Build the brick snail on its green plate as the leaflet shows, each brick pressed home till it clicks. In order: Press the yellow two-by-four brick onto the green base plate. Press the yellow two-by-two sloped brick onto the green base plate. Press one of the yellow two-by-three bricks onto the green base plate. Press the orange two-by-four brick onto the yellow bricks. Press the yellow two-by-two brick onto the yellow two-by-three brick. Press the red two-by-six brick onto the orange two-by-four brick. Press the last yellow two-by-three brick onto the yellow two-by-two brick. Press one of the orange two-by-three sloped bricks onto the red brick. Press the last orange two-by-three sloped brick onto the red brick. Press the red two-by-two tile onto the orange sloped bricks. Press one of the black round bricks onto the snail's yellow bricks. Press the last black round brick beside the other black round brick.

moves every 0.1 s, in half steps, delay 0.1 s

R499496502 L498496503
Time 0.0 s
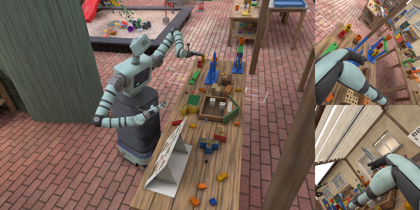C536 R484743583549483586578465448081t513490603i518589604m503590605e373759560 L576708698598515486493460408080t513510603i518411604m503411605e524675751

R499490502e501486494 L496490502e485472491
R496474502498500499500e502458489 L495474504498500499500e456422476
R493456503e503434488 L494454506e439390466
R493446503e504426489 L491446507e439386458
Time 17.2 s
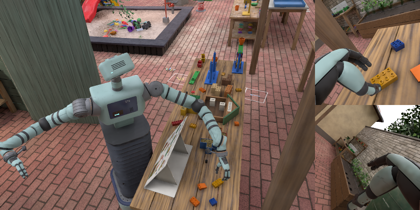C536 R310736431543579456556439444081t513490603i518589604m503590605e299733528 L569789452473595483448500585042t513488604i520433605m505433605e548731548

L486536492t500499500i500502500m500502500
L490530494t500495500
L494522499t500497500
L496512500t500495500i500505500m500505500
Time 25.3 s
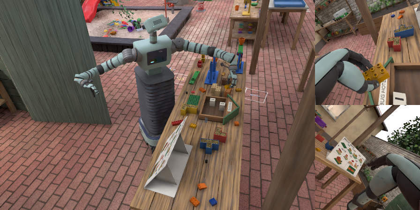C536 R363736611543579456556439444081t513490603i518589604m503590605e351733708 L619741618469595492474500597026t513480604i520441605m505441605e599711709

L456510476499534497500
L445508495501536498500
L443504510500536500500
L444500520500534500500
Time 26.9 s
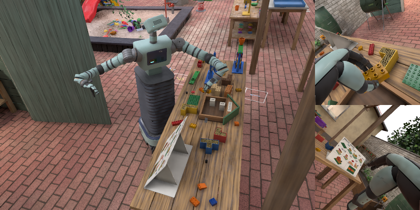C536 R362736611543579456556439444081t513490603i518589604m503590605e351733708 L577756634480595523574500567026t513480604i520441605m505441605e595725709

L467532539500536500500
L467532539500536500500
L467534539502536501500
L467536539502536501500
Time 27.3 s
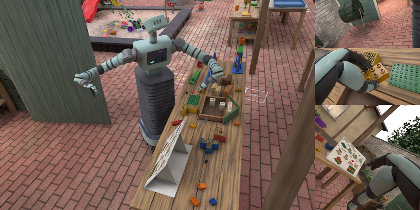C536 R362736611543579456556439444081t513490603i518589604m503590605e351733708 L569764642487595528590500544026t513480604i520441605m505441605e594730710

L468534537499536502500
L468534537500536500500
L470536538500536500500
L470536538500534500500
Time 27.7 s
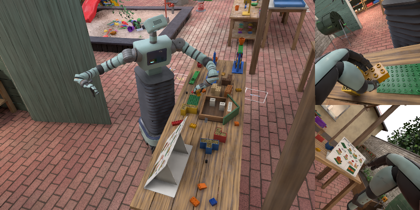C536 R362736611543579456556439444081t513490603i518589604m503590605e351733708 L562772650495595531598500517026t513480604i520441605m505441605e592734710

L469538535500534500500
L472540535502536501500
L473540533502536501500
L474544531500534500500
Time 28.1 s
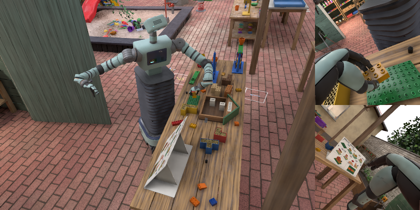C536 R362736611543579456556439444081t513490603i518589604m503590605e351733708 L556781658503595531599500490026t513480604i520441605m505441605e589739710

L485546521500528500500
L493542512500522500500
L497526505500512500500
hold
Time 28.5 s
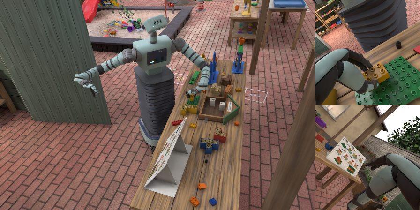C536 R362736611543579456556439444081t513490603i518589604m503590605e351733708 L553791662509595530596501471026t513480604i520441605m505441605e585743709

hold
hold
L512502496500502500500t502478493i499511497m500511496
L522506490502504501500t502477493
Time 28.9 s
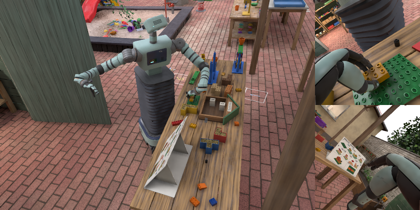C536 R362736611543579456556439444081t513490603i518589604m503590605e351733708 L554792661509595530595500470026t513480604i520441605m505441605e585743708

L516506493
L505506499
L501506503500500500500
L501506503t502479493
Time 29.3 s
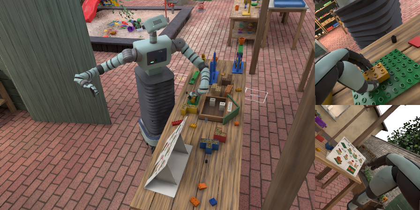C536 R362736611543579456556439444081t513490603i518589604m503590605e351733708 L556794660509595531595501469026t513480604i520441605m506441605e583743706

hold
L501500503
Lt502480494i498510497m499510496
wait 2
L501504503t502478493
L502512504
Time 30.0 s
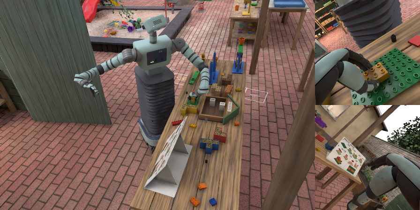C536 R362736611543579456556439444081t513490603i518589604m503590605e351733708 L556795660509595531595501469026t513480604i519441605m505442605e583743706

L502518504t503477493i499512497m499511496
L501522505t503475492i499513497m499512496
L501520505t502472490m499513496
hold
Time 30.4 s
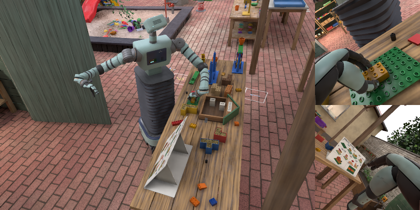C536 R362736611543579456555439444081t513490603i518589604m503590605e351733708 L556797660509595531595501468025t514480604i520442605m505442604e582744706

L503514507
hold
Lt501479494i499510498m500510497
L502506504t500493498i500503499m500503499
L501500503t500501500i500499500m500499500
L501500503t500501500i500499500
L501494503t500501500i500498500m500498500
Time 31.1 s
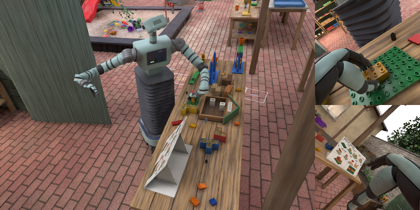C536 R362736611543579456556439444081t513490603i518589604m503590605e351733708 L556796660509595531595501468028t514482604i520440605m506441604e582744706

L501472503t500502500i500498500m500498500
L504446505t500502500i500497500m500497500
L526430515500502500500t500506500i500495500m500494500
L549428527500504500500t499505500i500495500m500495501
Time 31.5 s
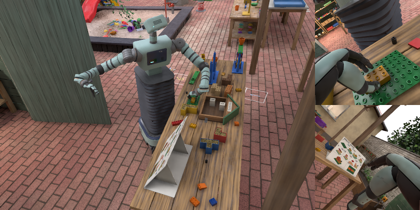C536 R362736611543579456556439444081t513490603i518589604m503590605e351733708 L557789660509595531595501468033t514484604i520438605m506438604e588738708

L569442537500506500500m500496501
L582456542502506501500e542462539
L589468546502506501500e540458543
L588474551500506500500e539448544
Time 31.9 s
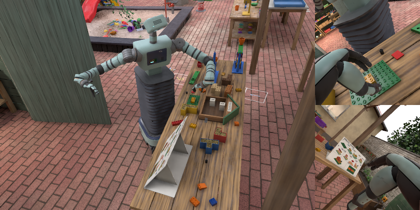C536 R362736611543579456556439444081t513490603i518589604m503590605e351733708 L572777668510595530593501464042t513488604i520434605m506433605e598728716

L587478557500506500500e536444545
L584482562500506500500
L582486566500506500500e526460550
L580488569501506498500e520460552
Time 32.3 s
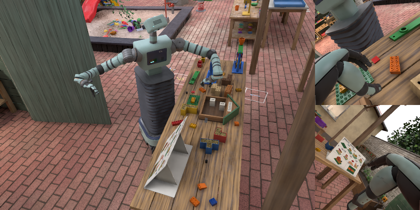C536 R362736611543579456556439444081t513490603i518589604m503590605e351733708 L591773681511595529592501460042t513488604i520434605m506433605e605717728

L575492573501506498500e515468556
L571494576500506500500e512474554
L569496579500506500500e510468553
L568496581501506498500
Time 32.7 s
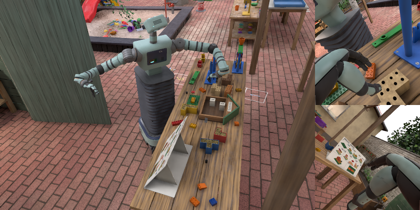C536 R362736611543579456556439444081t513490603i518589604m503590605e351733708 L608772697513595528590501456042t513488604i520434605m506433605e608710741

L565498581501506498500
L564498583500506500500
L562500584500506500500
L558502586501506498500
